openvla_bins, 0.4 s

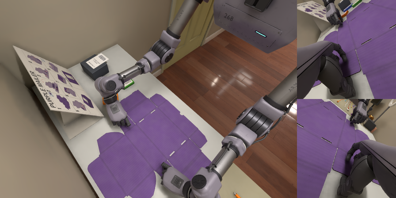R -134 117 798, 1 60 80, 52 68 -51, 26, tips 16 18 108, 23 74 109, 5 43 75, -11 40 66, -27 38 60. L 94 340 672, -12 47 87, 77 60 -21, 26, tips 16 -18 108, 23 -75 109, 5 -44 74, -11 -40 66, -27 -38 59. Base. Camera 746, 4 -52 -85

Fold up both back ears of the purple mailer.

134 130 121 128 128 126 71 127 128 129 128 128 128 128 128 128 128 128 128 128 128 128 123 119 128 128 128 128 73 128 128 128 128 128 128 128 128 128 128 128 128 128 128 128 128 128 128
